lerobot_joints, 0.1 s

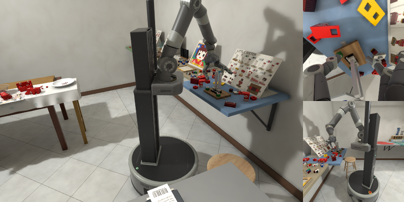R joints -18 19 33 123 -51 60 56, 396 252 891, 16 -24 -96, 99 6 15, 73, tips 0 -49 176, 30 125 157, 0 47 178, -30 125 157. Torso joints 685. Base. Camera 209 -1232 1427, -19 87 -45, 98 18 -7
{"j1.pos": -18.3, "j2.pos": 19.1, "j3.pos": 32.7, "j4.pos": 123.3, "j5.pos": -50.8, "j6.pos": 59.8, "j7.pos": 56.0, "grip.pos": 48, "thumb_x.pos": 0.0, "thumb_y.pos": -49.2, "thumb_z.pos": 175.7, "index_x.pos": 30.3, "index_y.pos": 124.7, "index_z.pos": 156.8, "middle_x.pos": 0.0, "middle_y.pos": 46.6, "middle_z.pos": 178.0, "ring_x.pos": -30.3, "ring_y.pos": 124.8, "ring_z.pos": 156.7, "t1.pos": 684.5, "forward.pos": 0.0, "left.pos": 0.0, "turn_left.pos": 0.0}

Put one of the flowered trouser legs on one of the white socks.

{"j1.pos": -19.4, "j2.pos": 19.9, "j3.pos": 32.7, "j4.pos": 120.2, "j5.pos": -44.5, "j6.pos": 58.7, "j7.pos": 67.5, "grip.pos": 48, "thumb_x.pos": 0.0, "thumb_y.pos": -49.2, "thumb_z.pos": 175.7, "index_x.pos": 30.3, "index_y.pos": 124.8, "index_z.pos": 156.6, "middle_x.pos": 0.0, "middle_y.pos": 47.6, "middle_z.pos": 178.0, "ring_x.pos": -30.3, "ring_y.pos": 124.9, "ring_z.pos": 156.6, "t1.pos": 684.5, "forward.pos": 0.2, "left.pos": 0.0, "turn_left.pos": 0.0}
